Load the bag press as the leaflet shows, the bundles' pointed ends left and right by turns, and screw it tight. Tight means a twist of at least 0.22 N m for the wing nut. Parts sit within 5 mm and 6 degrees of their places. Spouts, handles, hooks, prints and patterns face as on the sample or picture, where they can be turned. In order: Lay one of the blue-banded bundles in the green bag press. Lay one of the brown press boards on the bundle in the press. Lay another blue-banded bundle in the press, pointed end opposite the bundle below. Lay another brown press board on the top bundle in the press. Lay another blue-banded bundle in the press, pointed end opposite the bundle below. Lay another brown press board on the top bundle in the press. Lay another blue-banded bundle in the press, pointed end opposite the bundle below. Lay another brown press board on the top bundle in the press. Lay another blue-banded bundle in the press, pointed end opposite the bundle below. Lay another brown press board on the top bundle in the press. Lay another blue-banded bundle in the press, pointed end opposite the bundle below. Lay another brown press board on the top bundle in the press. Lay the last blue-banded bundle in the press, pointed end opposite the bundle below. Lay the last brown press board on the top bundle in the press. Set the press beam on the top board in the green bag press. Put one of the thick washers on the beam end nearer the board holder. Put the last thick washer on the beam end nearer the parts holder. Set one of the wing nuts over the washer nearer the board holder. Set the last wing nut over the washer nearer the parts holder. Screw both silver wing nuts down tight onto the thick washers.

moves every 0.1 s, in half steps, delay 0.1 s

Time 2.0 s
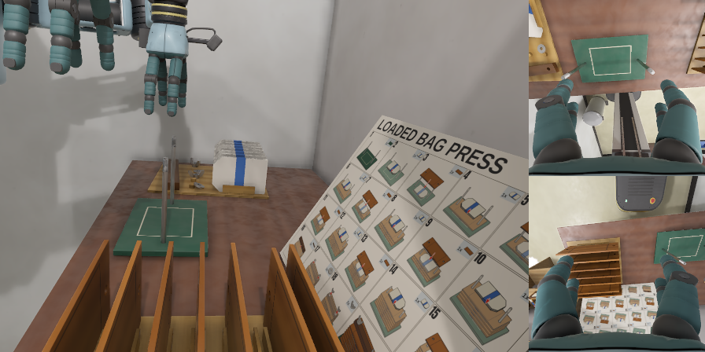C516 R451503353500600500492500600112t519434631i519566631m481566631r481434631e399432298 L458521428500600500508500400112t519566631i519434631m481434631r481566631e429482497

R496500501502500499500
R497500503509502501500
R497500509520506504500e496510487
R497500518536510508500e488518476
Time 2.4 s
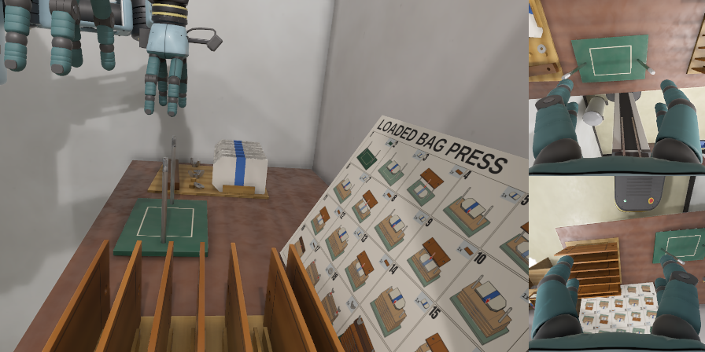C516 R450503353499600504493496600112t519434631i519566631m481566631r481434631e399433297 L458521428500600500508500400112t519566631i519434631m481434631r481566631e429482497

R500498527551516509500e483528466
R507492536568522510500e479542452
R517480541585530511500e474556443
R533466544601538508500e472572436
